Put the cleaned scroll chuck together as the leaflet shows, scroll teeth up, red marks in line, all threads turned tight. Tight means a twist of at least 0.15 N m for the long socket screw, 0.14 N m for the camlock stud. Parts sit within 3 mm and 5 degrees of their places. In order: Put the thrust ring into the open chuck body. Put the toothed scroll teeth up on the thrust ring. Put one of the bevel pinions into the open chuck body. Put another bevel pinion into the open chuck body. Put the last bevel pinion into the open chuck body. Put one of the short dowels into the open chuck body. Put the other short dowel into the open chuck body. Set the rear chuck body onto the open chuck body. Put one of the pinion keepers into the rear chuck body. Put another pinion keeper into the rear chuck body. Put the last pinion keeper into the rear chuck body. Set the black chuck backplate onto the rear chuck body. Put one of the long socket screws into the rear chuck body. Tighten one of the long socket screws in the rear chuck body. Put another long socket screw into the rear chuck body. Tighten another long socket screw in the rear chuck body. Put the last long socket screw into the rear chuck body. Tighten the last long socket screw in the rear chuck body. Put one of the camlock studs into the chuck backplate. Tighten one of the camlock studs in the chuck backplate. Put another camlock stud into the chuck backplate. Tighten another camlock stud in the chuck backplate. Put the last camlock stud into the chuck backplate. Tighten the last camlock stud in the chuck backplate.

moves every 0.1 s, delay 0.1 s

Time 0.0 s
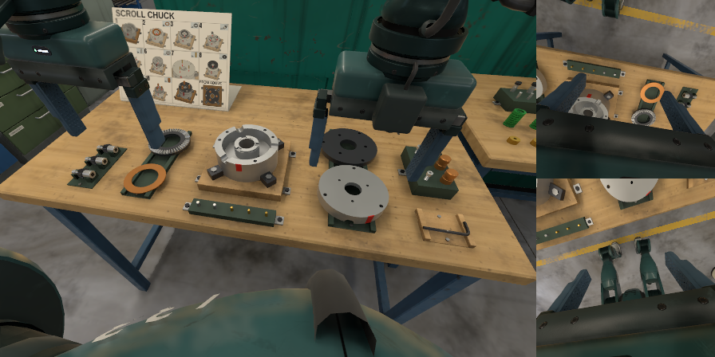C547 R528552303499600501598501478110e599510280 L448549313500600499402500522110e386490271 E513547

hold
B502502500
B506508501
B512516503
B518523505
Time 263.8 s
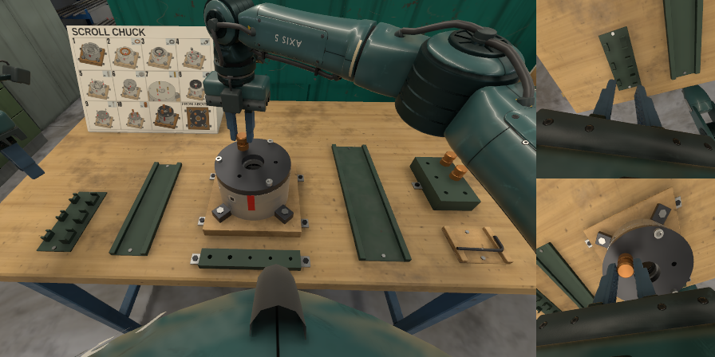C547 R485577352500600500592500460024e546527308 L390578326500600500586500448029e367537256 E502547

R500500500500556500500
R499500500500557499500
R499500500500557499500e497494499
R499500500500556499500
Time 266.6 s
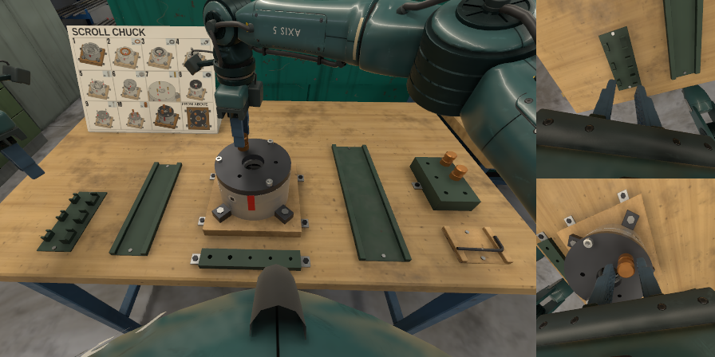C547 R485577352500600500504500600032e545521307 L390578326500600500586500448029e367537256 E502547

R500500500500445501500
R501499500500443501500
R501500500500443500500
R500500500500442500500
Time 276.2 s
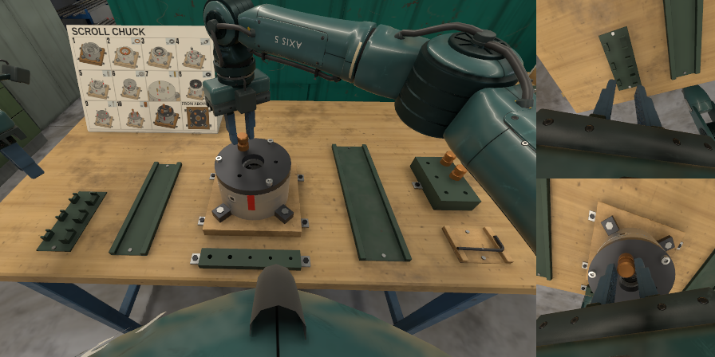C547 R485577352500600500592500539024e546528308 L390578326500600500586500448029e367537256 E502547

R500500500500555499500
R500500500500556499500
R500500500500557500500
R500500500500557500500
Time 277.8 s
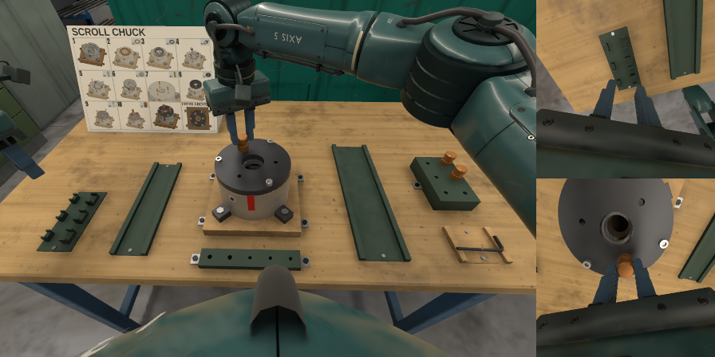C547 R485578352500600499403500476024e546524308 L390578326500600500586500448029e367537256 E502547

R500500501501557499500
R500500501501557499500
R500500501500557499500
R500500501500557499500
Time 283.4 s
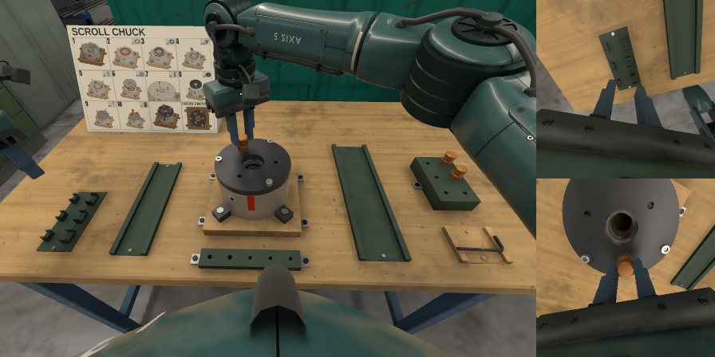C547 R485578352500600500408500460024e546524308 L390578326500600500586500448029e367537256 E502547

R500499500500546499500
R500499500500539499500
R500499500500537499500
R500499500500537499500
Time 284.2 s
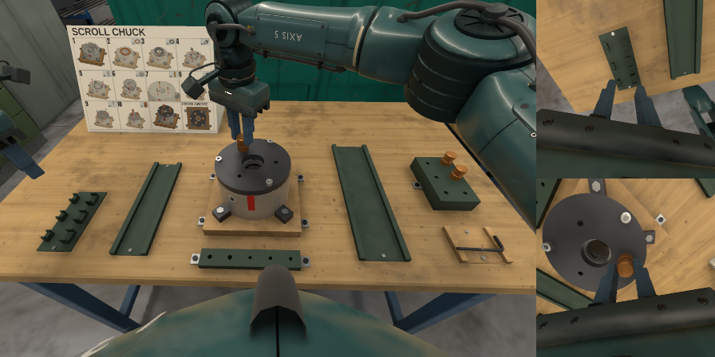C547 R485578352500600500428500569024e545522307 L390578326500600500586500448029e367537256 E502547

hold
hold
hold
hold
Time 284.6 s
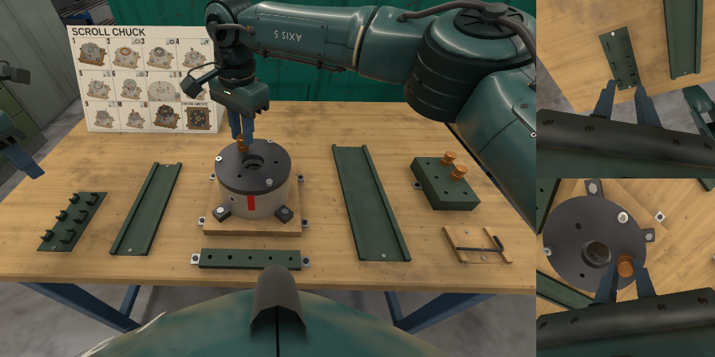C547 R485578352500600500424500564024e546522308 L390578326500600500586500448029e367537256 E502547

R500500500500510500500
R500500500500520500500
R500500500500526500500
R500500500500526500500
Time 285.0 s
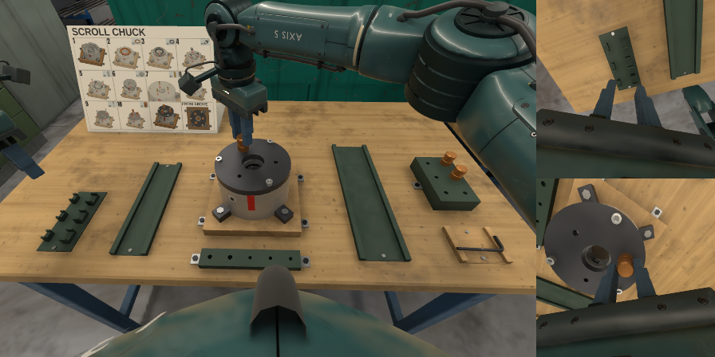C547 R485578352500600500440500580024e546522307 L390578326500600500586500448029e367537256 E502547

R500500500500523500500
R500500500500519500500
R500500500500512500500
hold
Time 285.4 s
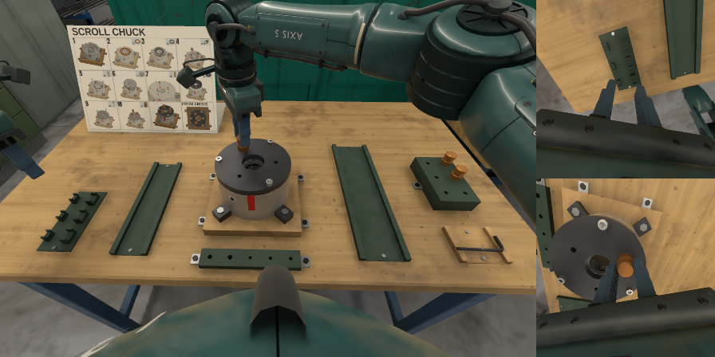C547 R485578352499600500462500593024e546521307 L390578326500600500586500448029e367537256 E502547

hold
R500500500500501500512
hold
hold
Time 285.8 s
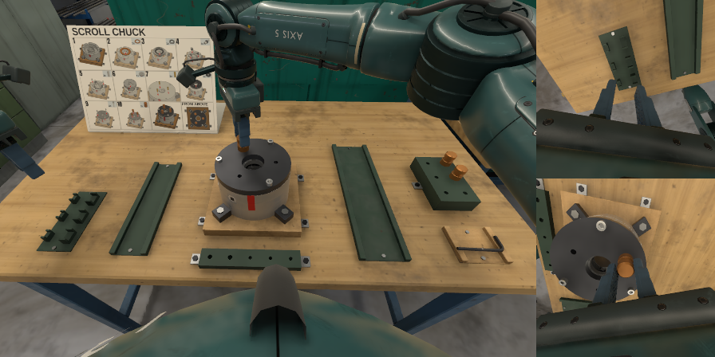C547 R485578352499600500463500593034e546521307 L390578326500600500586500448029e367537256 E502547

hold
R500499500
R500494500
R501488500500499500500
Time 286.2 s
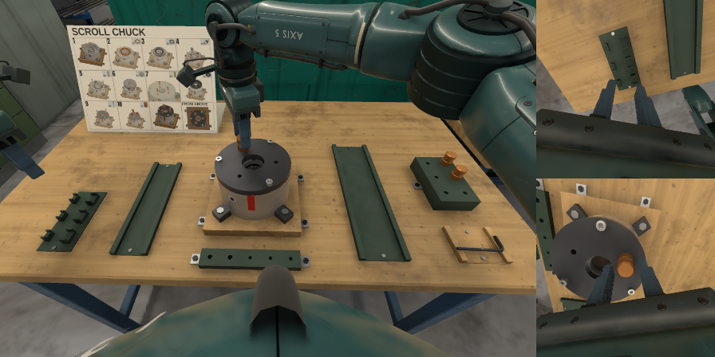C547 R485577352499600500464500593036e546521307 L390578326500600500586500448029e367537256 E502547

R507486500500495500500
R516488500500491500500
R530491500500484500500
R542494500500477500500
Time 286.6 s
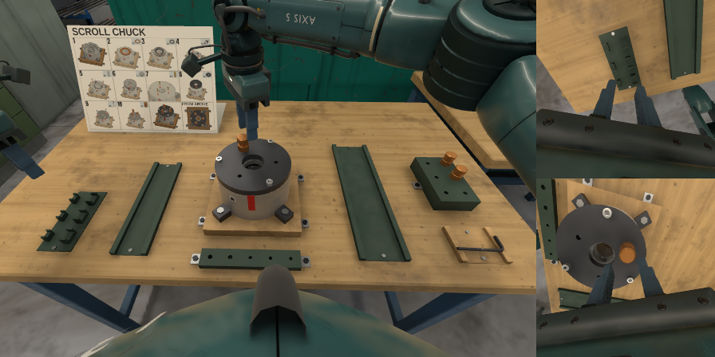C547 R492572352499600500451499587036e553518307 L390578326500600500586500448029e367537256 E502547

R553497500499471500500
R560500500499467500500
R563502500499465500500
R564504499500464500500
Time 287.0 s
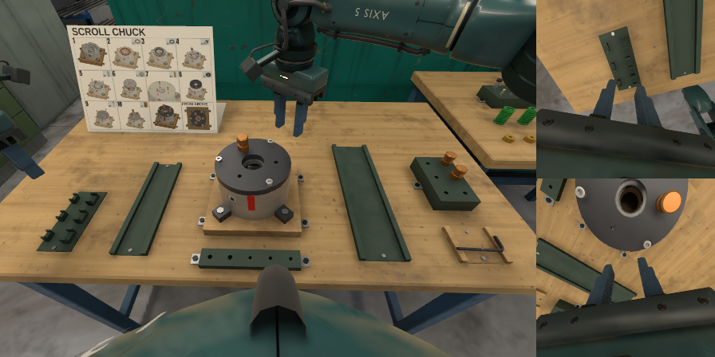C547 R519572352499600500414500551036e575518305 L390578326500600500586500448029e367537256 E502547

R562505499500465500500
R563505499500465500500
R563505500499465500500
R563507500499464500500
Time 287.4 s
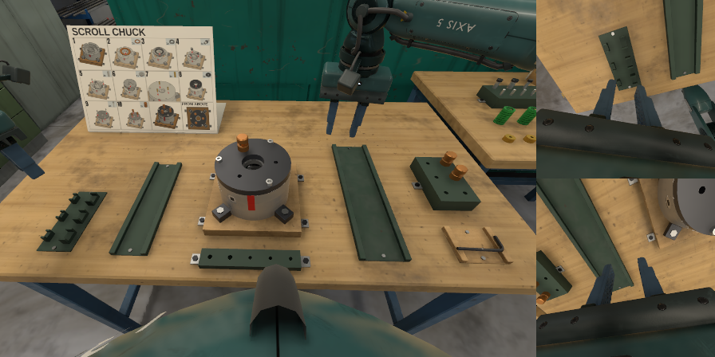C547 R543573351499600500400499508036e595522297 L390578326500600500586500448029e367537256 E502547

R563508499500464500500
R563508499500464500500e532505476
R562508500500465500500
R562509500500465500500
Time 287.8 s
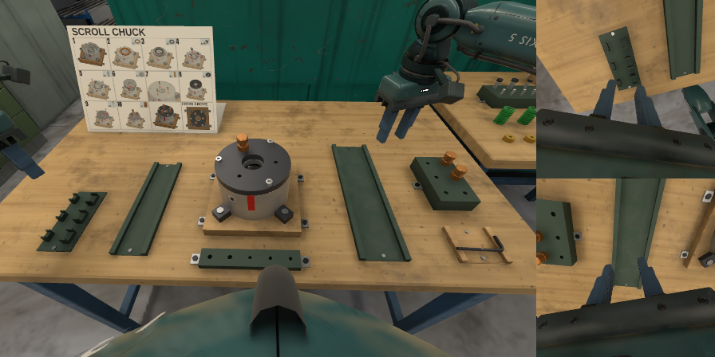C547 R573577351499600500413499451036e609525287 L390578326500600500586500448029e367537256 E502547

R561511499500465500500
R562512500500465500500
R561513500500465500500
R557514500500467500500
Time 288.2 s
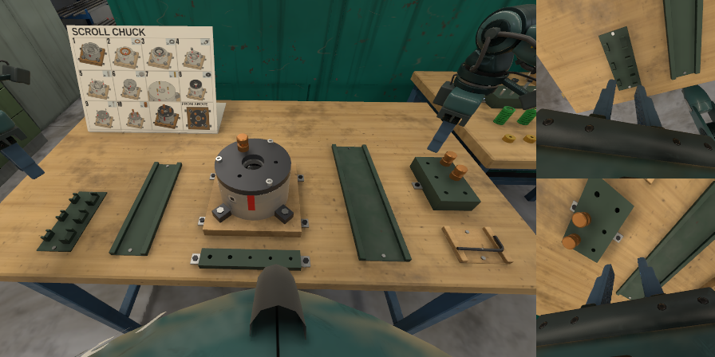C547 R599583351500600500447500415036e617529279 L390578326500600500586500448029e367537256 E502547

R549516499500472500500
R538516499500478500500
R524515500500486499500
R512513500500493499500
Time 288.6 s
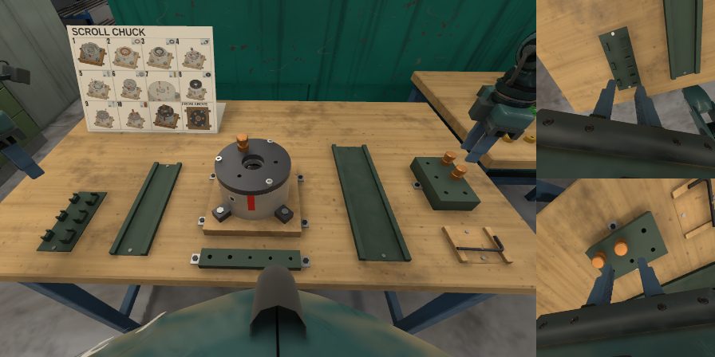C547 R613588351500600500472500404036e620532276 L390578326500600500586500448029e367537256 E502547

R504511500
R501508500
R500505500
hold
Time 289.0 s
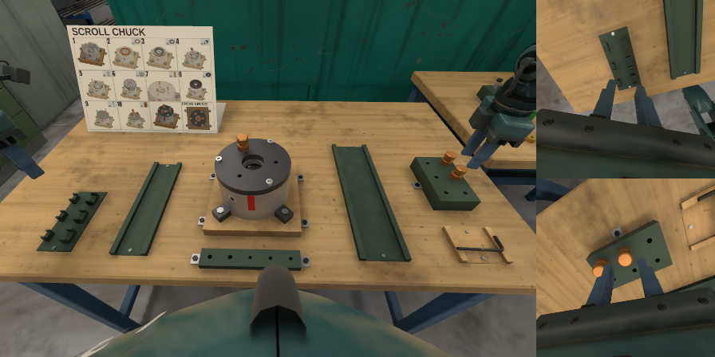C547 R614592351500600500474500404036e620534276 L390578326500600500586500448029e367537256 E502547

hold
hold
R500507501
R500515501
R500519501
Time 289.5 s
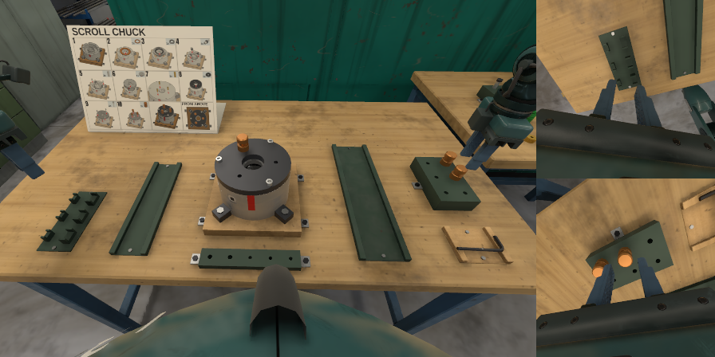C547 R614595351500600500474500404036e619535277 L390578326500600500586500448029e367537256 E502547

R500516500501501501500
R500509500
R500503500500500500500
hold
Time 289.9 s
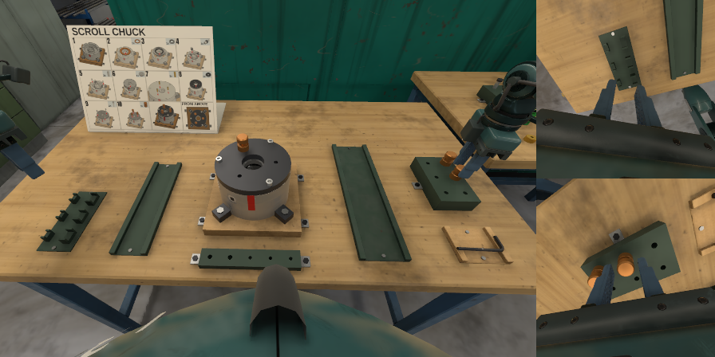C547 R614600351500600500473500404036e619536277 L390578326500600500586500448029e367537256 E502547

hold
R500500500500500500464
hold
hold
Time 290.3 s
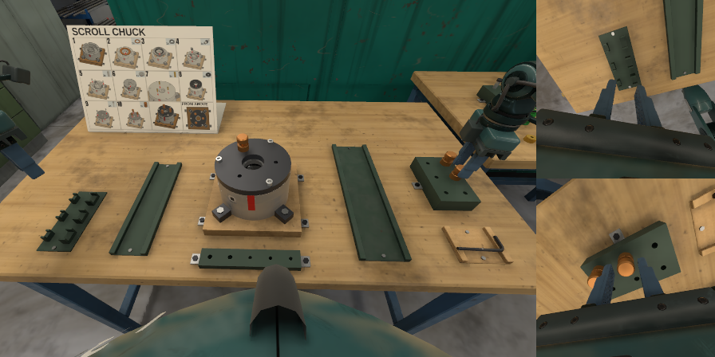C547 R614600351500600500473500404027e619536277 L390578326500600500586500448029e367537256 E502547

hold
R500498500
R500493500e501494499 Le499500500
R499486500500499500500
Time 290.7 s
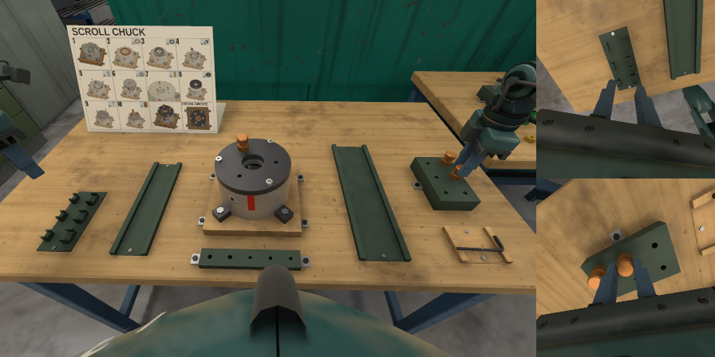C547 R614599351500600500473500404024e619536277 L390578326500600500586500448029e367537256 E502547

R492480499500495500500
R482476497500489500500
R468475495500481500500
R455476493500473500500
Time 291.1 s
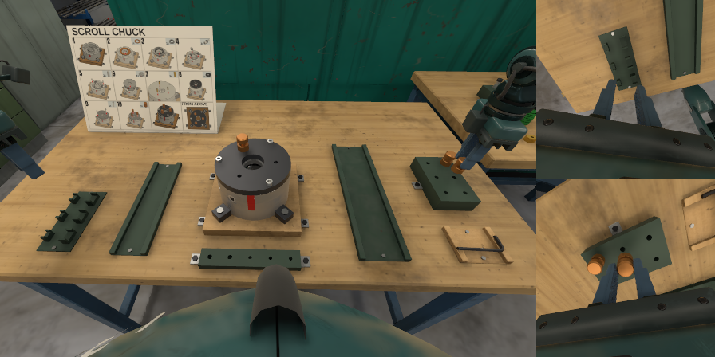C547 R609591350500600500484500401024e620532276 L390578326500600500586500448029e367537256 E502547

R445478492500467501500
R441480491500465501500
R441483490499464500500e489490513
R439484491500463500500e486490516
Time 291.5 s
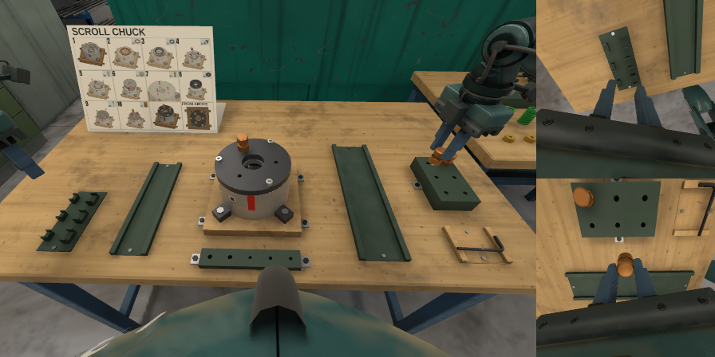C547 R585582347500600500532500405024e617529280 L390578326500600500586500448029e367537256 E502547

R438485491500463501500e483490518
R438487490499463501500
R438488490499463501500
R439489491500463501500
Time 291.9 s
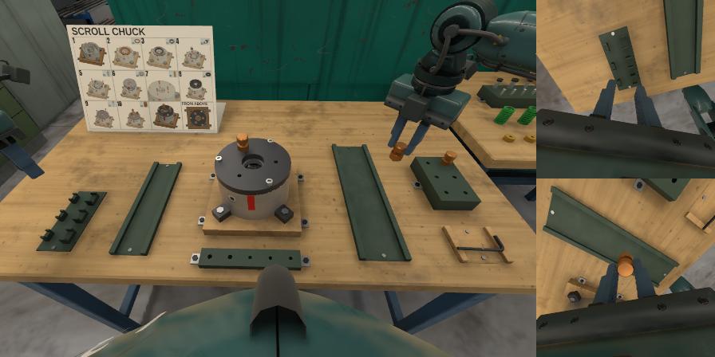C547 R559576343500600500577500437024e608525288 L390578326500600500586500448029e367537256 E502547

R439490491500463500500
R438490490500463500500
R438491490500463501500
R438492490500463501500e457493522
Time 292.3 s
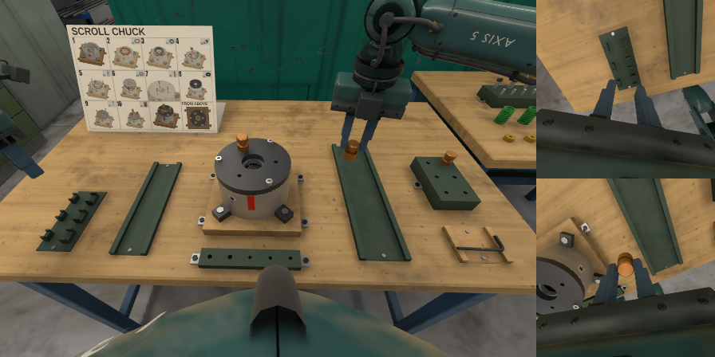C547 R529571338500600500600500493024e593523299 L390578326500600500586500448029e367537256 E502547

R438493491500463500500e453493520
R438494491500463500500e451495517
R439497490500463501500e451499514
R442498491500464501500e452500510
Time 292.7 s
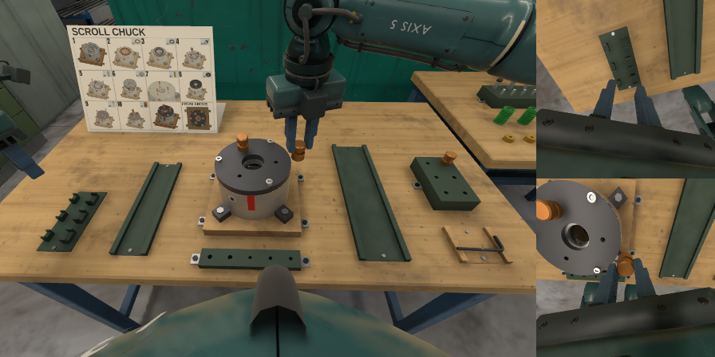C547 R506569334501600500591500541024e572521306 L390578326500600500586500448029e367537256 E502547

R450501492500469501500
R460504493500476500500
R474507496501485500500
R487509498501492501500
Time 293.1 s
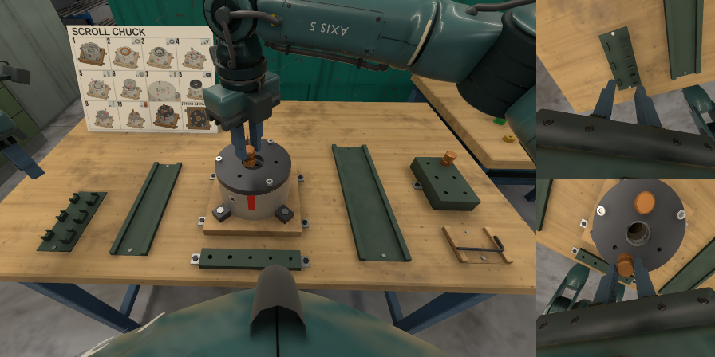C547 R486570331501600500567500574024e557522308 L390578326500600500586500448029e367537256 E502547

R496509500
R499508500500499500500
R500505500
hold
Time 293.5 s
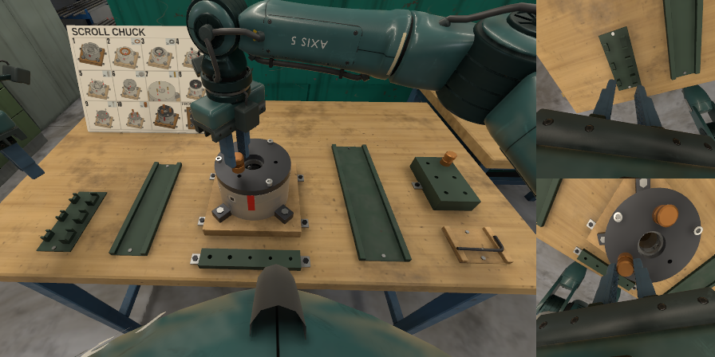C547 R484574331500600501563500577024e556524309 L390578326500600500586500448029e367537256 E502547

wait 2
R501501500
R501503499
R501505499
R500505500
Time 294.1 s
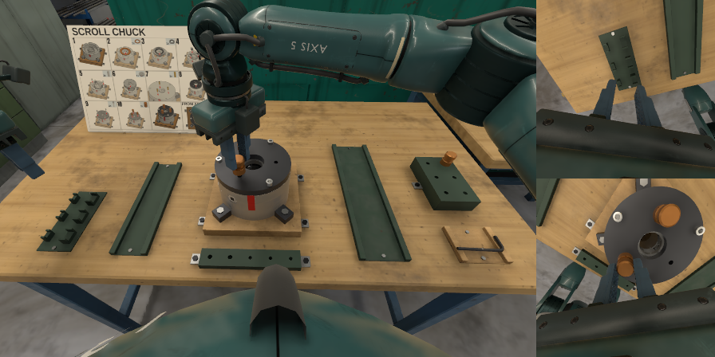C547 R485575330500600500563500577024e556525309 L390578326500600500586500448029e367537256 E502547

R500505500
R500503500
hold
hold
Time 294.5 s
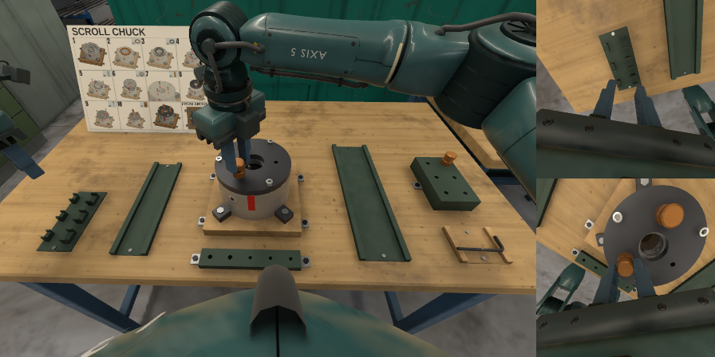C547 R484576331500600501563500577024e556525309 L390578326500600500586500448029e367537256 E502547

R500500500
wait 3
R500500500500510500500
R501501500500522500500
R501501500500537500500
R501502500500548500500
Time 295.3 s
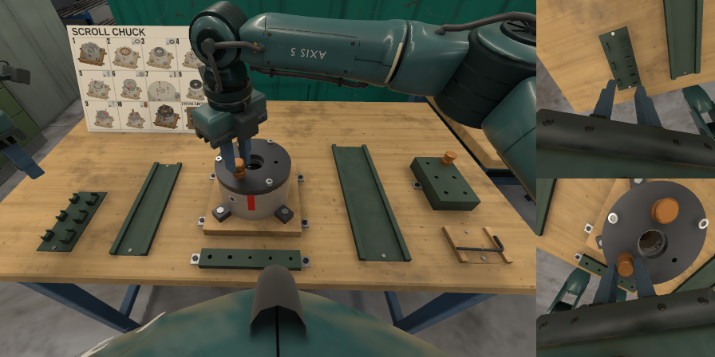C547 R485576331500600500584500555024e556525309 L390578326500600500586500448029e367537256 E502547

R501502500500554500500
R501502500500556499500
R501502500500557499500
R501502500500556499500
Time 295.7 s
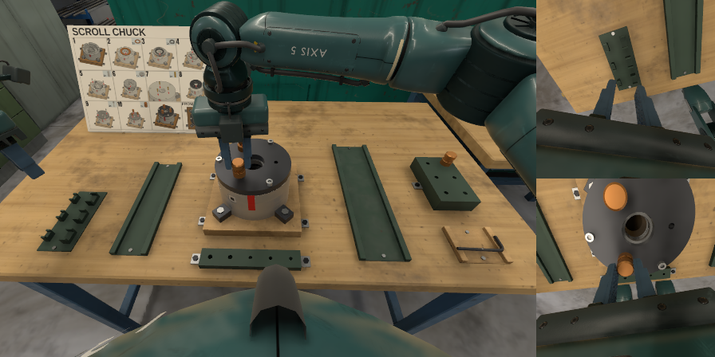C547 R484577331500600500599500488024e556523309 L390578326500600500586500448029e367537256 E502547

R501502500500556499500
R502502500500556499500e499493499
R502502500500556499500
R502502500500556499500
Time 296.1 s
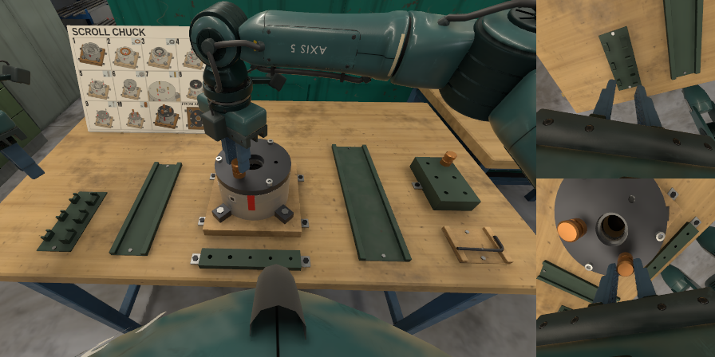C547 R484577331499600500558500419024e556521308 L390578326500600500586500448029e367537256 E502547

R502502500500556499500
R502502499499556499500
R502502499499557499500
R502502499499557498500
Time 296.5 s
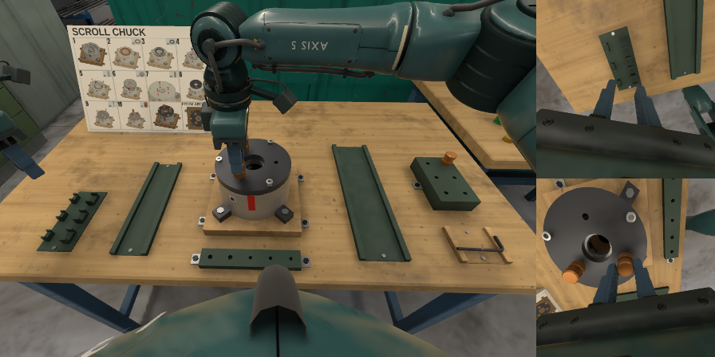C547 R484577331499600500470500405024e556519308 L390578326500600500586500448029e367537256 E502547

R502502499499556499500e497490498
R502502499499556499500
R502502499500555499500
R502502499499556499500
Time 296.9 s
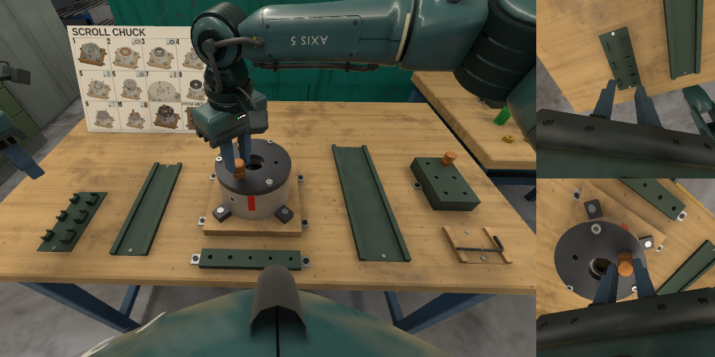C547 R484577331499600500410499457024e556515307 L390578326500600500586500448029e367537256 E502547

R502503499499556499500
R501503498500557499500
R501503498500557499500
R501503499499556499500
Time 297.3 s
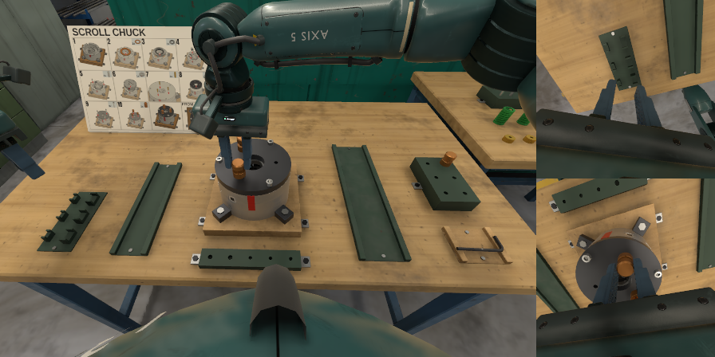C547 R484577331499600501407499537024e555511305 L390578326500600500586500448029e367537256 E502547

R501503499499556499500
R501503499499556499500
R501503499499556499500e494487494
R501503499499552499500
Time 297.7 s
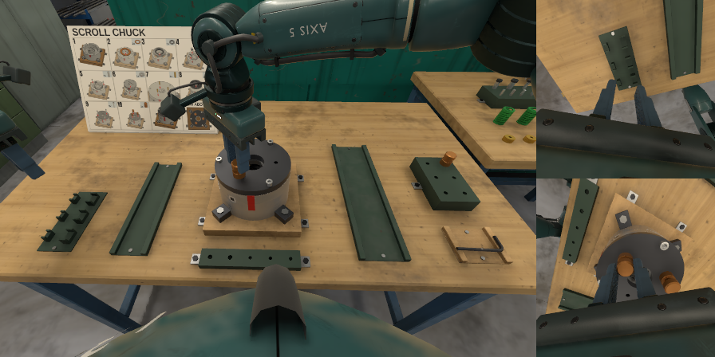C547 R484577331499600501455499589024e553507304 L390578326500600500586500448029e367538256 E502547

R501503499499533499500
R501503499499513499500
hold
hold
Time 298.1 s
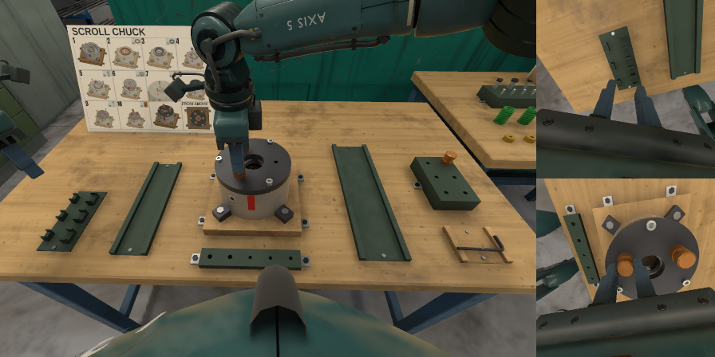C547 R484577331499600501494499600024e552504303 L390578326500600500586500448029e367537256 E502547

R500500500500500500500
hold
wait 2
R500501500499489499510
R500503499499477499508
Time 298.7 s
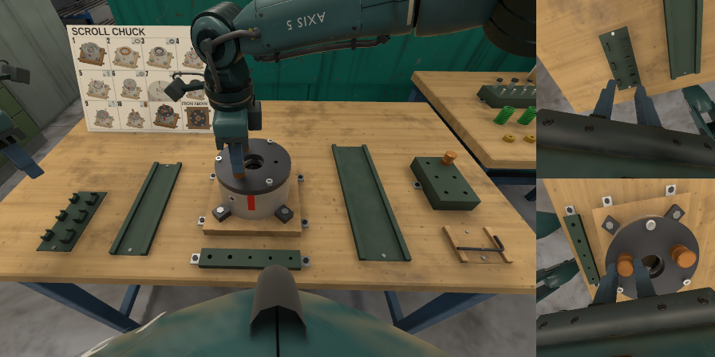C547 R484577331500600500484500599032e552505303 L390578326500600500586500448029e367537256 E502547

R500503499500461500500
R501501500500448501500
R500500500500441501500
R500500500500439500500
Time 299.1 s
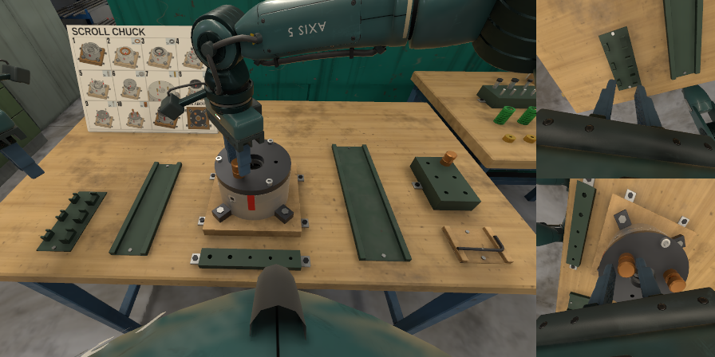C547 R485577331499600500428500569032e554509305 L390578326500600500586500448029e367537256 E502547

R500500500500439500500
R500500500500439500500
R500500500500440501500
R500500500499439501500
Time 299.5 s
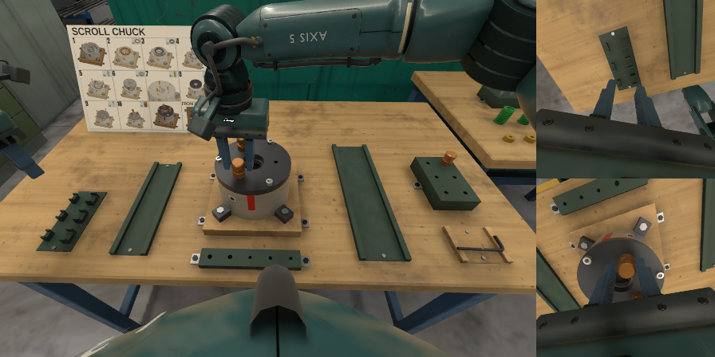C547 R485577331500600500401500487032e555514306 L390578326500600500586500448029e367537256 E502547

R500500500499439500500
R500500500500440500500
R499500500500440501500
R500500500500440501500
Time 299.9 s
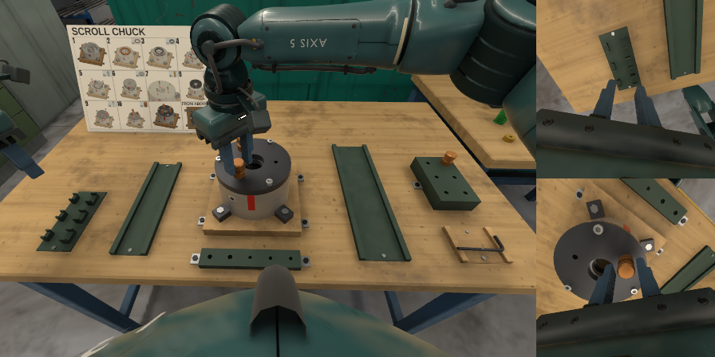C547 R484577331500600499457499410032e556518307 L390578326500600500586500448029e367537256 E502547

R500500500500439500500e500504501
R500500500500440500500
R500500500500439500500
R500500500500440500500
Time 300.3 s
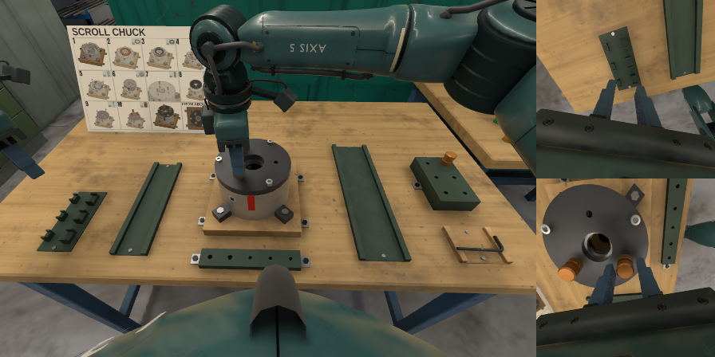C547 R485577331500600500533500405032e556521308 L390578326500600500586500448029e367537256 E502547

R500500500499439500500
R500500500499440500500
R500500500499440501500
R500500500500440501500
